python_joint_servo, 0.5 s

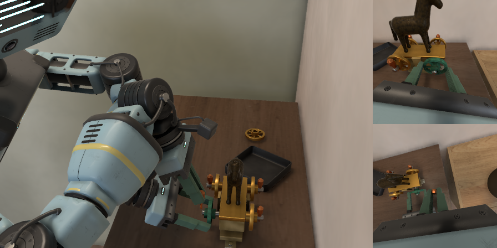R joints 127 45 -70 107 77 -104 -113, 560 -240 191, 42 -7 -91, -16 -99 0, 11. L joints 127 -13 -107 85 -149 86 91, 581 -153 69, 91 -3 -41, -15 -95 -27, 56. Torso joints 342. Base. Camera 523 -938 761, 2 86 -51, 100 -3 0
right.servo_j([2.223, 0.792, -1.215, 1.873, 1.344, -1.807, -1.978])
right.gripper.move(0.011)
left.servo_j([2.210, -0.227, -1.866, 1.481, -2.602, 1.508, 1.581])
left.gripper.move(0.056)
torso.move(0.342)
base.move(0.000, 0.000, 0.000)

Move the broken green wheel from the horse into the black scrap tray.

right.gripper.move(0.006)
left.servo_j([2.223, -0.210, -1.848, 1.652, -2.591, 1.648, 1.638])
left.gripper.move(0.047)
